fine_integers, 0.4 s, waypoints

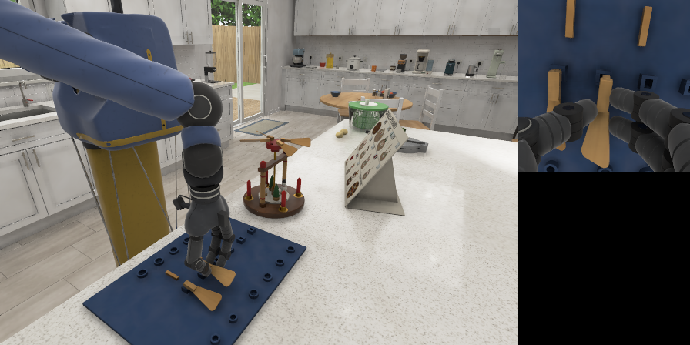R 835 -241 58, -2 1 -100, -22 97 2, 10, tips 0 -18 177, 15 14 178, -15 16 178. Base. Camera 1274 -556 530, -62 67 -42, 73 68 0
83508,-24108,5831,3507,-31028,-203,1039,0,-1789,17670,1517,1442,17795,-1517,1557,17817,0,0,0

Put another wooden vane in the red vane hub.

80159,-14797,12106,-3113,-31151,-286,0,0,-1309,17507,1517,1105,17647,-1517,1155,17671,1,1,-1
